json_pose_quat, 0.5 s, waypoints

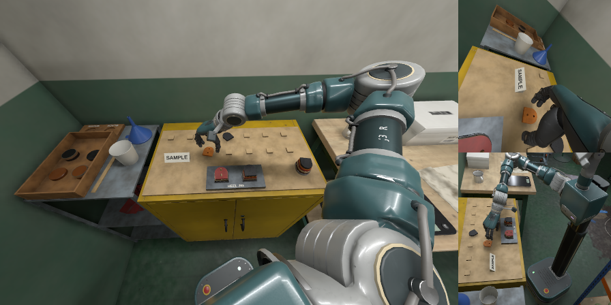R 519 -151 101, -1 0 -100, 83 56 -1, 60, tips 15 9 125, 24 84 125, 6 84 125, -10 40 66, -22 39 60. Base. Head -27 51. Camera 121 -39 562, 56 -28 -78, -45 -89 0
{"arm": {"position": [0.519, -0.151, 0.101], "rotation": [0.006, -0.467, -0.884, 0.005], "gripper": 0.060, "thumb": [0.015, 0.009, 0.125], "index": [0.024, 0.084, 0.125], "middle": [0.006, 0.084, 0.125], "ring": [-0.010, 0.040, 0.066], "little": [-0.022, 0.039, 0.060]}, "base": [0.000, 0.000, 0.000], "head": [-0.471, 0.887]}

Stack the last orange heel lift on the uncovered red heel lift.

{"arm": {"position": [0.554, -0.151, 0.087], "rotation": [0.002, -0.314, -0.950, 0.000], "ring": [-0.010, 0.041, 0.066], "little": [-0.021, 0.039, 0.060]}, "head": [-0.463, 0.887]}
